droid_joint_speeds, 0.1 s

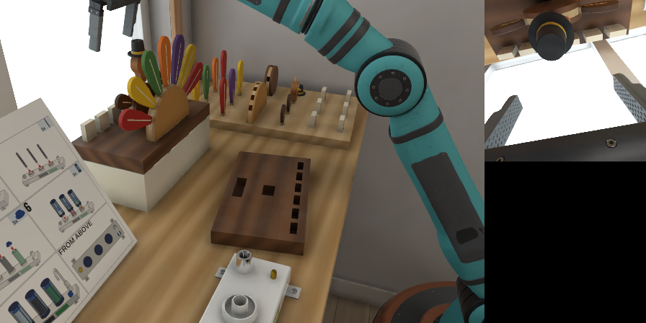R joints -6 28 40 -1 96 5, 936 81 301, 26 1 -97, 0 100 1, 110. Base. Camera 395 855 554, 27 -82 -51, -95 -33 3

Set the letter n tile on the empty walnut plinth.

[0.00, 0.00, 0.00, 0.00, 0.00, 0.00, 0.00, 0.000, 0.000, 0.00]
